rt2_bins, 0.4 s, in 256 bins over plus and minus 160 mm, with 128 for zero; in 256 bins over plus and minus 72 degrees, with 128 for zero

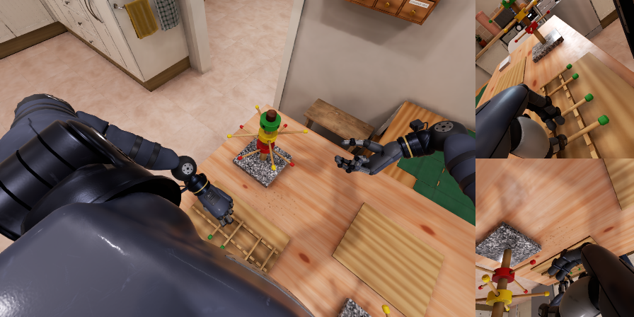R 562 -1 244, -27 95 -14, -35 -23 -91, 42, tips 15 18 125, 24 76 126, 7 75 125, -9 40 66, -21 39 59. L 213 198 68, -1 -18 -98, 1 98 -18, 12, tips 15 -33 124, 24 -60 125, 6 -60 126, -10 -40 66, -21 -39 60. Base. Head 38 59. Camera 104 42 763, 41 32 -86, 61 -79 0

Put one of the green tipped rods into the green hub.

0 128 128 128 128 128 128 143 128 128 128 128 128 128 128 128 128 128 128 128 128 128 128 125 126 119 127 128 127 223 128 128 128 128 128 128 128 128 128 128 128 128 128 128 128 128 128 128 128 128
